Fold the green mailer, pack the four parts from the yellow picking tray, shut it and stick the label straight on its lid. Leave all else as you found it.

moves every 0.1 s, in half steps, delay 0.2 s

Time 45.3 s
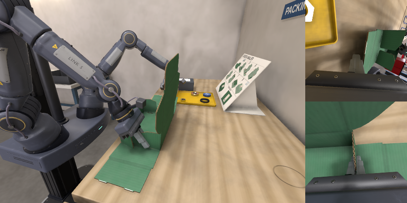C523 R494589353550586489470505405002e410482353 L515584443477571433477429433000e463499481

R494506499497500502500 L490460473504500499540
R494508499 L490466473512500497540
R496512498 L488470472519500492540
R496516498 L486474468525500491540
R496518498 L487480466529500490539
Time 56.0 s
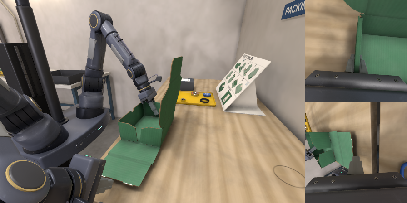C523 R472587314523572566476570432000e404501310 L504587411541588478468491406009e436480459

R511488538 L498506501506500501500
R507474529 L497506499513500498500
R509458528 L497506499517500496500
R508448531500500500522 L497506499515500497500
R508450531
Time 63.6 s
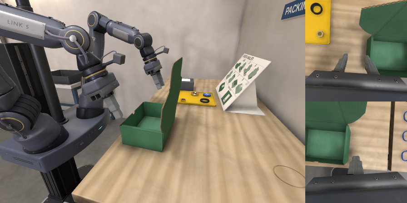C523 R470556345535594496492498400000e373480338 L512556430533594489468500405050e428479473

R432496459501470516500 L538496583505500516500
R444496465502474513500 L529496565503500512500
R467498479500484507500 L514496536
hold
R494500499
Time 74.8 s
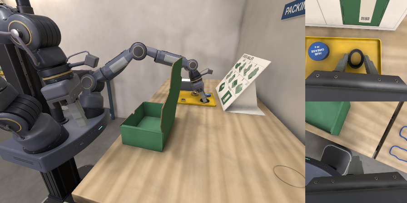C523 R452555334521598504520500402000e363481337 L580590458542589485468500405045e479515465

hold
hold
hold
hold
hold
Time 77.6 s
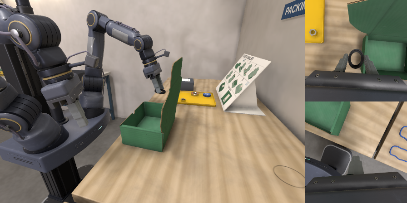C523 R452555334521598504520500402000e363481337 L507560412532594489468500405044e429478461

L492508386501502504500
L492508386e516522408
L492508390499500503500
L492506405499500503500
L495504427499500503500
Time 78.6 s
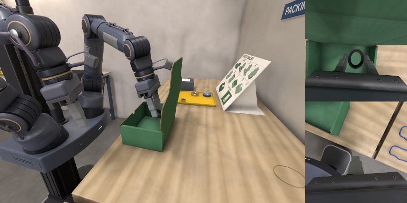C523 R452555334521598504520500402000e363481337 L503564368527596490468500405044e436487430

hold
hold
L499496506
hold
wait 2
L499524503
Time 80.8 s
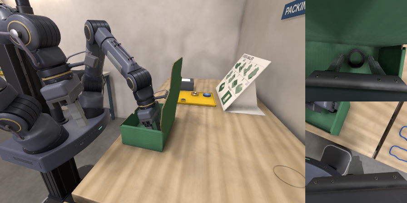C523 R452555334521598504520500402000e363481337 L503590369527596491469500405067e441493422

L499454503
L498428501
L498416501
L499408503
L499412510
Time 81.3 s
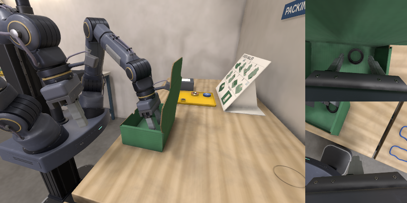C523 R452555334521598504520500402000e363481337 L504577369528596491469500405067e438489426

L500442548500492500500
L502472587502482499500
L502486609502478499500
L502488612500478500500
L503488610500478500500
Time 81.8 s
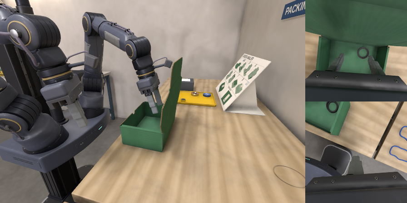C523 R452555334521598504520500402000e363481337 L504564383529596494479500402067e433483439

L504488608502478499500
L507488608502478499500
L511488608501478497500
L519490605502478499500
L528490604502478499500
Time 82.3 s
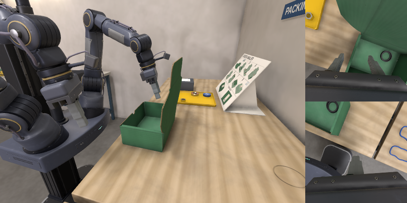C523 R452555334521598504520500402000e363481337 L506561413531595500499500400067e428478456

L537492600502476499500e502500521
L546492599502476499500e509502511
L556492592500476500500e522506500
L563494588499476498500
L569496579501478497500
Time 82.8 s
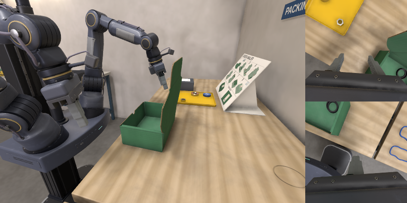C523 R452555334521598504520500402000e363481337 L518559439530595507521500402067e430478462

L574496576501478497500
L579496573502478499500
L581500571502478499505
L581504571501478497500
L581510571501478497500
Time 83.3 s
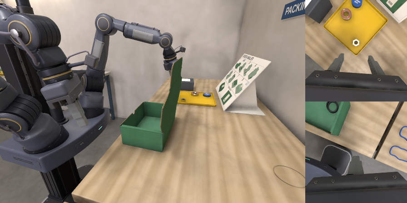C523 R452555334521598504520500402000e363481337 L538558459529595514541501409067e445484457

L578518568501480497500
L577526566501478497500
L573536564501478497500
L570544562501480497500
L557542551501482497500
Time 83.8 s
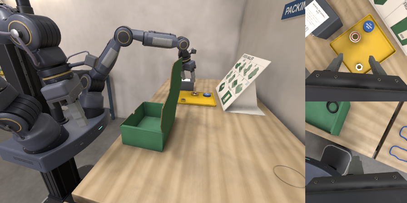C523 R452555334521598504520500402000e363481337 L558563476527594519557500418072e462496456

L545532540501486497500
L524516522
hold
hold
hold
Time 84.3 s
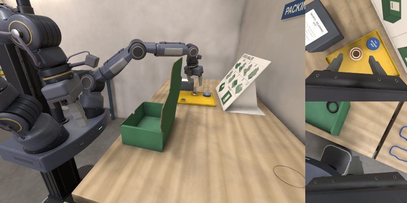C523 R452555334521598504520500402000e363482337 L570572486525594522566500425072e478513460

L497498499500498500500
hold
L501512502500500500496
L505534504
L506554506
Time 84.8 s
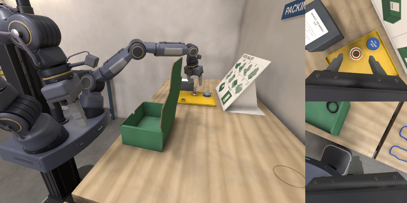C523 R452555334521598504520500402000e363481337 L570573486525594523567500425072e478513460

L506562506
L503560505
L501552502
L500532500
L498514501
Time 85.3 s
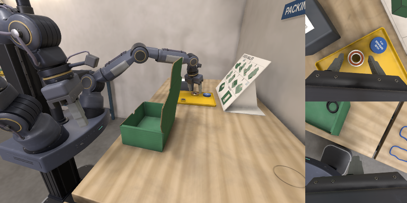C523 R452555334521598504520500402000e363481337 L572588488525594523567500425068e481518460

hold
hold
L497498499500500500472
hold
hold
hold
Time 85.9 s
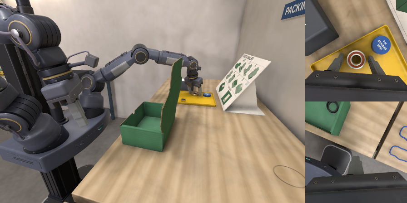C523 R452555334521598504520500402000e363481337 L572590488525594522567500425068e481519460

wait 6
L499498498
hold
hold
L497498499
hold
L497494499
L496472498
L492442496
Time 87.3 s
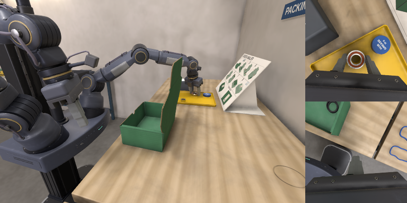C523 R452555334521598504520500402000e363481337 L572590487525594522567500425051e481519460

L482416488500504500500
L471406478500508500500
L453414461500514500500
L438428450500520500500
L428442442501524502500
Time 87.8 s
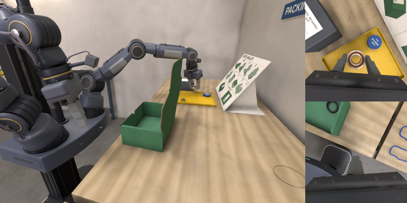C523 R452555334521598504520500402000e363481337 L567572484526594521563500423051e473506459

L423452438499526503500e424430486
L421464435499524503500e422440491
L420474433499524503500e425448502
L419484431499526503500
L416490431499526503500
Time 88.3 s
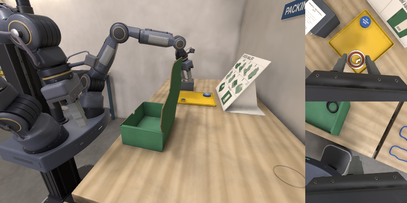C523 R452555334521598504520500402000e363481337 L548560467530594515544500410051e451488457

L416496431499524503500
L415498429498524501500
L421500427498524501500
L423502424499526503500
L432504418501526502500
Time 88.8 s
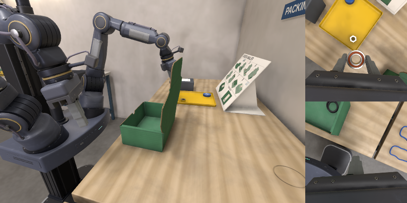C523 R452555334521598504520500402000e363481337 L526558448531595507522500402051e433479463

L439506411501526502500
L452506405499528503500
L463508400499528503500
L478508397498526501500
L491508396498526501500
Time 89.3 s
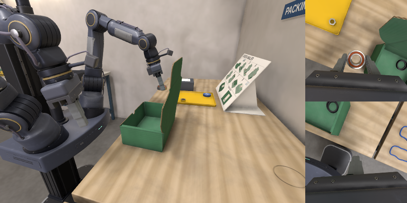C523 R452555334521598504520500402000e363481337 L510560424530595500497501400051e429478461

L503510395498526501500
L508512396498524501500e529518431
L508510411498520501500
L505506432500516500500
L503502465
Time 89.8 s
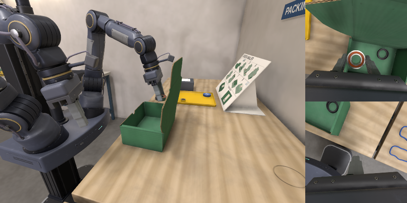C523 R452555334521598504520500402000e363481337 L509563399528596493476500403051e434481448

L500498488497504499500
hold
hold
hold
hold
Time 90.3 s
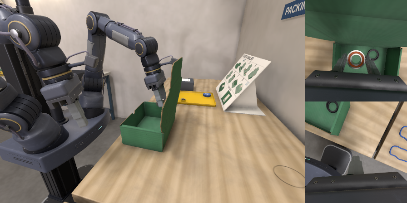C523 R452555334521598504520500402000e363481337 L510564389527596490468499405051e437483442

L498498504
L499498506
hold
L499498503
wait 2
L498522501
L498548501
L499568503
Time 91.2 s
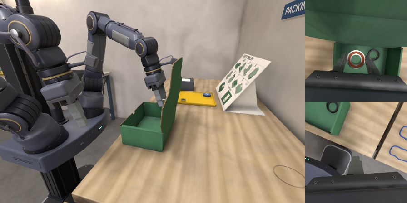C523 R452555334521598504520500402000e363481337 L510564389527596490468499405051e437483443

L499576503
L498574501
L498564501500502500500
L498550501
L499536503500500500512
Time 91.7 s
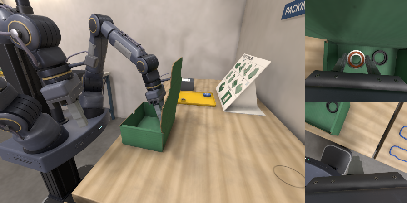C523 R452555334521598504520500402000e363481337 L510584389527596490468500405051e442487436

L498518501
L498506501
hold
hold
hold
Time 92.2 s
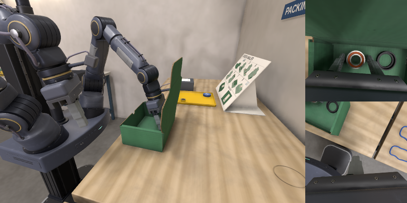C523 R452555334521598504520500402000e363481337 L510590389527596491468500405063e444488434

L499478503
L499454503
L498428501
L497414502
L498410501
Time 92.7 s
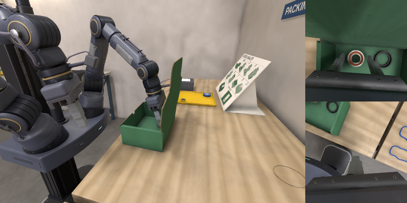C523 R452555334521598504520500402000e363481337 L510582389527596490468500405063e441486437

L498416508
L496438548
L491468592501500502500
L488480613
L491482616502500503500
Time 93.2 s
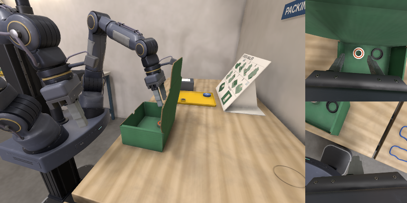C523 R452555334521598504520500402000e363481337 L510564396527596491468500405063e436482445

L497484615501500504500
L509484612501500504500
L525486611502500503500
L543488601502500503500
L562490591
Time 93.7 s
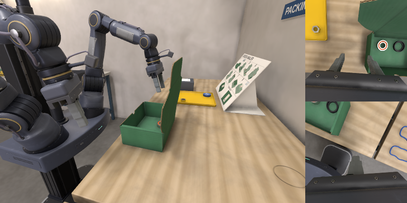C523 R452555334521598504520500402000e363481337 L511559429524597491468499405063e431479468

L577494581502500503491
L585504574e563522473
L586514568501498502500
L581532564501498502500
L575550559501500502500
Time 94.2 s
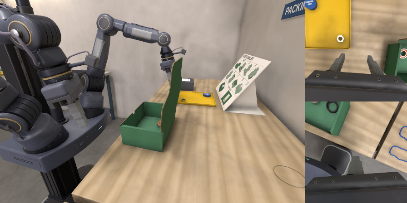C523 R452555334521598504520500402000e363481337 L532560451521598492468499405056e444484465

L561556549
L545548535
L521524517
L505508504
L499498498500500500500
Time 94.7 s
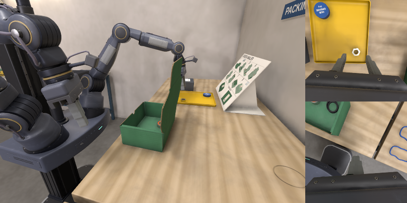C523 R452555334521598504520500402000e363481337 L546572462519598493468499405054e459493465

L497498499
hold
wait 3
L499498498
hold
L497498499
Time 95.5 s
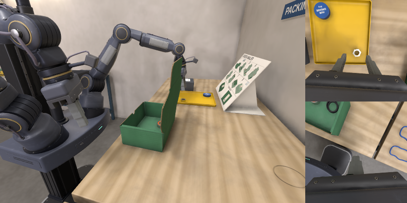C523 R452555334521598504520500402000e363481337 L546572462519598493468499405054e459493465

hold
hold
L498522497
L498548494
L498564494
L498564497
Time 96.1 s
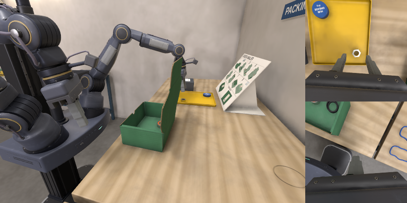C523 R452555334521598504520500402000e363481337 L546575461519598493468499405054e460493464

L498556497
L499542498
L498524501
hold
hold
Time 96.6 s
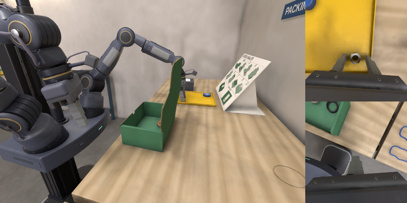C523 R452555334521598504520500402000e363481337 L546590461519598493468499405054e465498463

L497498499502500499468
hold
L498498501500500500500
hold
hold
